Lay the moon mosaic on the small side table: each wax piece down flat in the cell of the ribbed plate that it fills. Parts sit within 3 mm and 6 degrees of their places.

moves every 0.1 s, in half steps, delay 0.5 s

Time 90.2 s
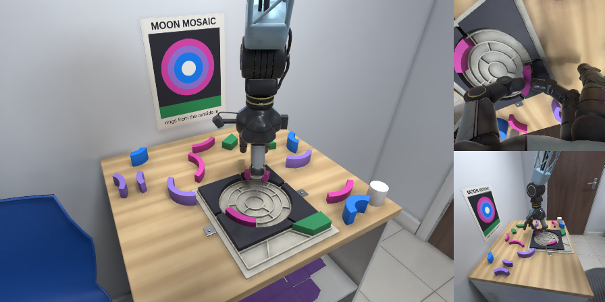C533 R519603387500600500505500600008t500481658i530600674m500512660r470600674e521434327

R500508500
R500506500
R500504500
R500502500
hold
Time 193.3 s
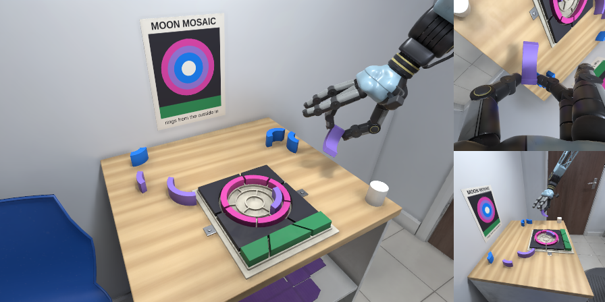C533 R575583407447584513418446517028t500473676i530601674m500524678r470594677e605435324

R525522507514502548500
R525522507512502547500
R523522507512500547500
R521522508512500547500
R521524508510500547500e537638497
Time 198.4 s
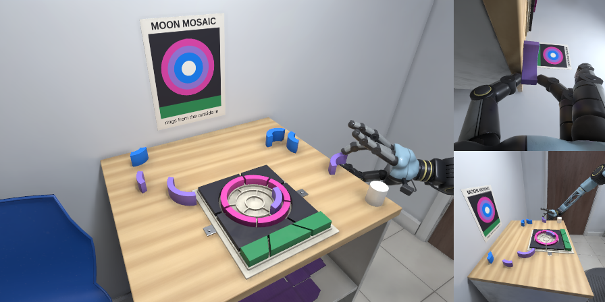C533 R587610412403496526503400495028t500473676i530601674m500524678r470594677e657525320

hold
hold
hold
hold
R500500500t500505499i500507496m500493499r500501499
R502500501i500508495r500503498
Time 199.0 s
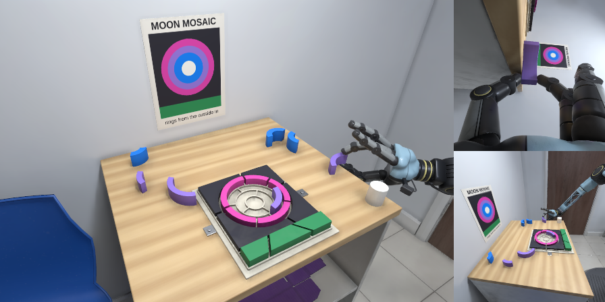C533 R587610412403496526503400495028t500473676i530601674m500524678r470594677e657525320

Rm500492498
Rt500505498
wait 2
Ri500502499m500491497r500499501
R500502500i500501499
Rr500498501
R500504500
Ri500497502m500491498
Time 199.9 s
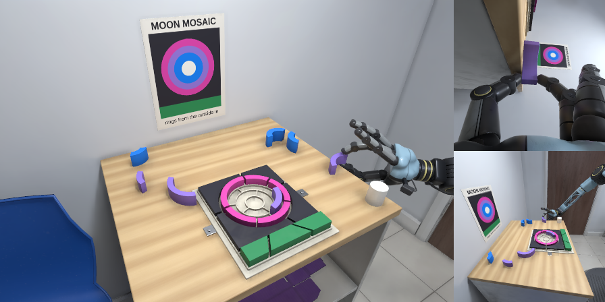C533 R588610412403496526503400495028t500473675i530607671m500524678r470597675e657525320

R500500500i500495503r500499500
hold
hold
hold
Ri500498501
hold
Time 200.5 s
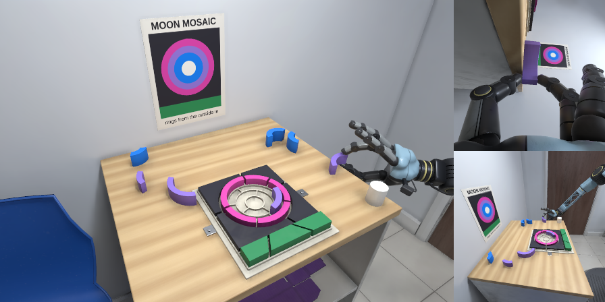C533 R588611412403496526503400495028t500474675i530607670m500525678r470595676e657525320

Rt500504499m500492498
Rt500501499i500501500m500497499
Rt500499500m500501500
hold
Rt500499500m500501500
R498498499t500499500i500501499
Rt500497500i500503498m500503500r500502499
Rt500493500i500506496m500507499r500510495
Rt500492500i500509493r500520489
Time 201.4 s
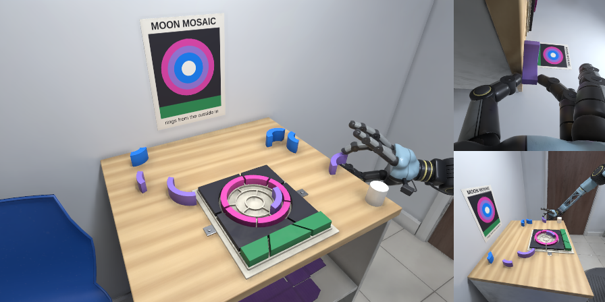C533 R588611412403496526503400495029t500473675i530604673m500526679r470594676e657525320

Ri500510493r500518490
R500500500i500512491m500502500r500514490
Ri500512491r500512491
Ri500509493
hold
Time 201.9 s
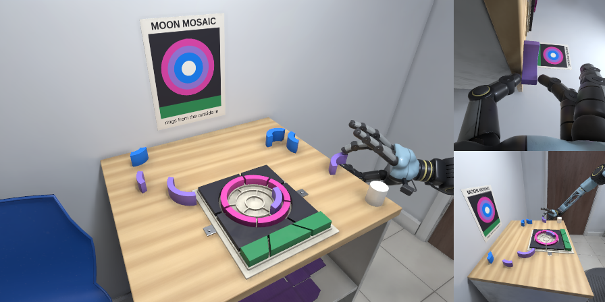C533 R588611412403496526503400495036t500470675i530606672m500529678r470597675e657525320

R502498501i500502498r500503498
R507496503i500502498
R512496507
R518496509i500503497
R521496512r500501499
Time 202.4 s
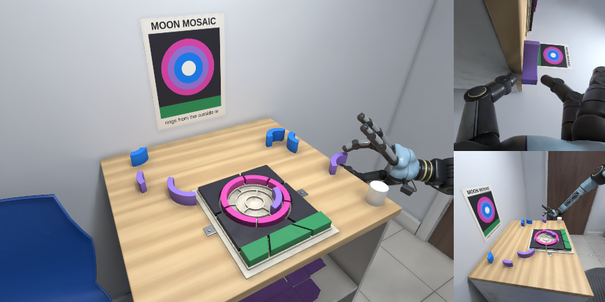C533 R588611412403496526503400495047t500464675i530623659m500534678r470622659e657525320

R523490513
R521484512
R517472511i500504496r500502498
R514462507
R509452505
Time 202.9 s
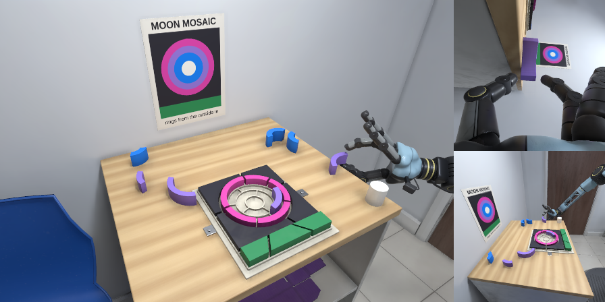C533 R590610413403496526503400496047t500464675i530622659m500534678r470623658e657525320

R506444502
R502440501
R500442500
R500458500
R500474500
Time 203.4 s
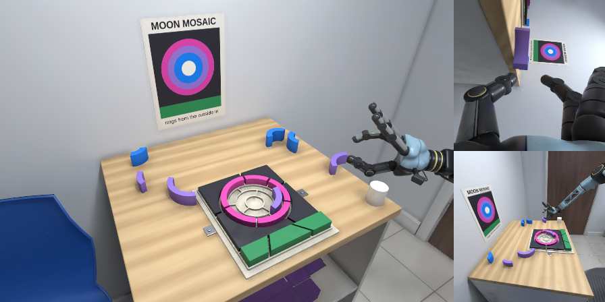C533 R595604416403496526503400496047t500464675i530622659m500534678r470623659e657522320

R500470500e497474501
R498456499499498497500
R491448497497498486500
R481450493493500472500
R471464487489500455500e486370475
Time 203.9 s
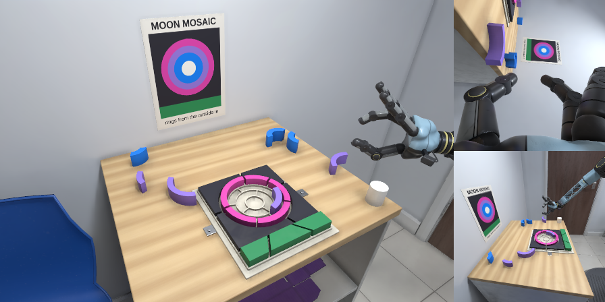C533 R596590416403497526502400496047t500464675i530622659m500534678r470623659e659511317

R462478482484500439500e483364466
R460486481482500434500r500503497e468364471
R457488484484498434500e447368487
R457492484483498436500e425372500
R459492485484500439500e408376511
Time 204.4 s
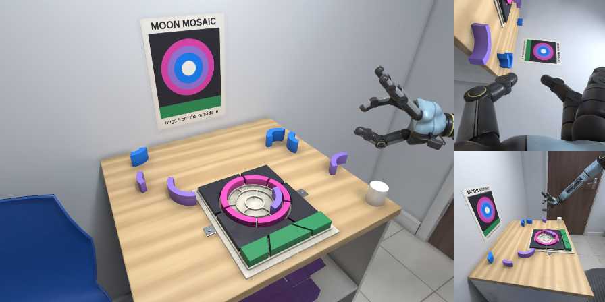C533 R594580416403506525493400498047t500464675i530622659m500534678r470623659e658494316

R461490485486500441500e392384520
R460492487485500443500e379394527
R462494488486500446500e372410529
R464494489487498450500e376426529
R467494490487498455500e381442528
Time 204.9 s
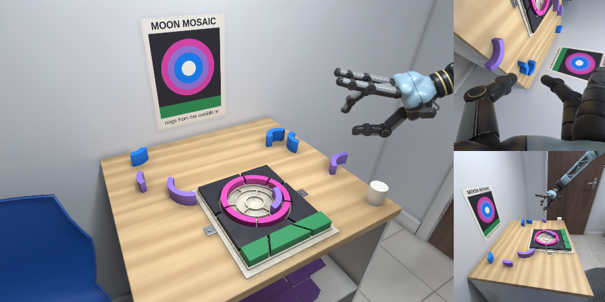C533 R584578411422560520442420512047t500464675i530622659m500534678r470622659e647461311

R469496491489500455500e383452527
R466498489489500455500e383464527
R464498489487500455500e387476528
R473498492489500462500e412486525
R485498494494500476500
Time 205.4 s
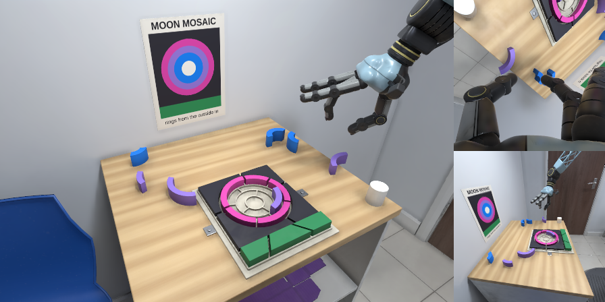C533 R575578407459591510411458519047t500464675i530622659m500534678r470622659e619436317

R497500497496500488500
hold
hold
R501500498500500500500
hold
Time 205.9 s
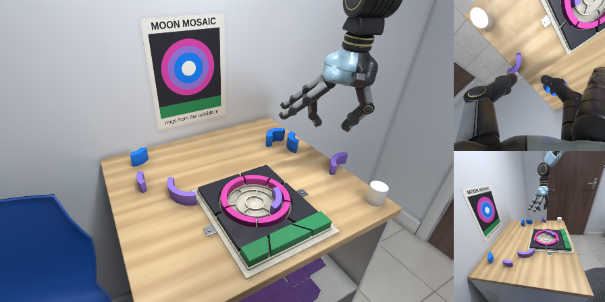C533 R567577405495600501402495521047t500464675i530622659m500534678r470622659e592428323

hold
hold
Rt500500501m500501500
Rt500491504m500510503
Rt500472506m500528505
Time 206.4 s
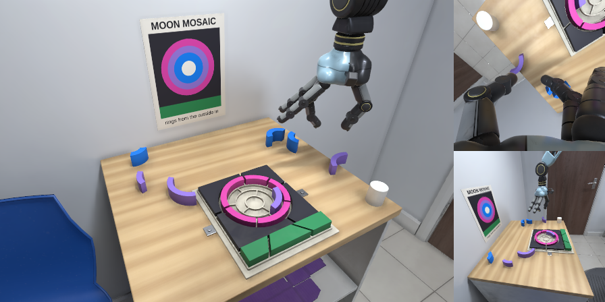C533 R567577404500600500402500521047t500464675i530622659m500534678r470622659e589428324

Rt500453502m500545502
Rt500454497m500544497
Rm500530495
Rm500514496
Rt500492497
hold
Rt500500499i500503497m500498500r500502498
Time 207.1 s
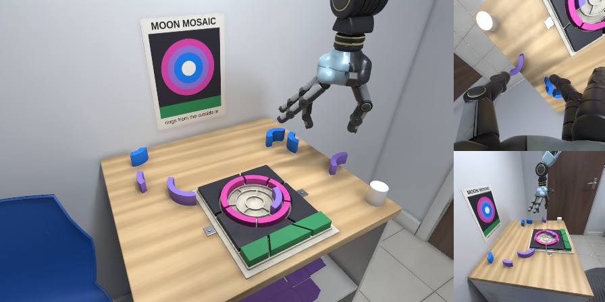C533 R567577404500600500402500521098t500440681i530622659m500561683r470622659e589427324

Rt500505500m500494500
R500502500t500508500m500492500
R502504501500502500500t500510500i500503497m500491500r500503497
R502506501500504500500t500510500m500490500
R504508501500506500500t500509500m500490500
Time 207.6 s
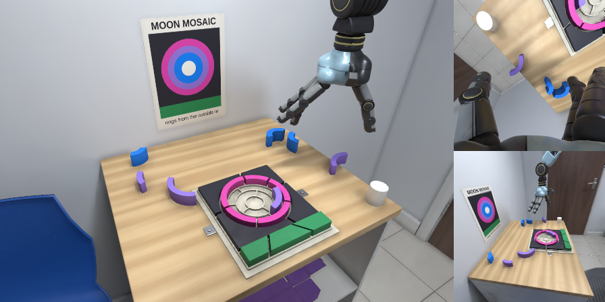C533 R567577404500600500402500521152t500408676i530622659m500590678r470622659e589427324

R504510501500508500500t500507500m500489500
R504512501500508500500t500506499m500489499
R506512502500508500500t500506499m500489499
R506512502500508500500t500507499m500489500
R506510502500508500500t500508500m500489501
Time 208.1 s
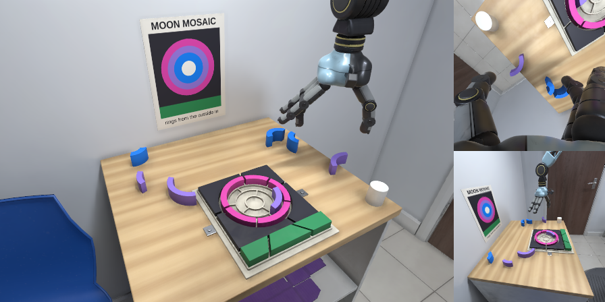C533 R567578404500600500403500523132t500421676i530621660m500576679r470621660e589428324

R506510502500508500500t500508500m500489501
R505510504500508500500t500509500m500489500
R505512504502508501500t500509500m500489494
R506512502502508501500t500509500m500488489
R506512500500508500500t500509500m500489485
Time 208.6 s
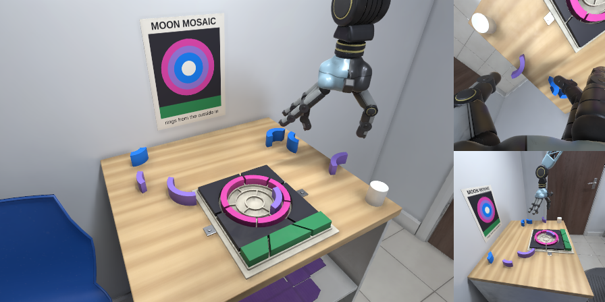C533 R569581405500600499405500530105t500431676i530621661m500559678r470621661e588429326

R506512502500508500500t500509500m500490487
R505512504500508500500t500509497m500491492
R504512501500508500500t500510492m500497497
R504512501500508500500t500511487m500497499
R506512502500508500500t500511485m500498500
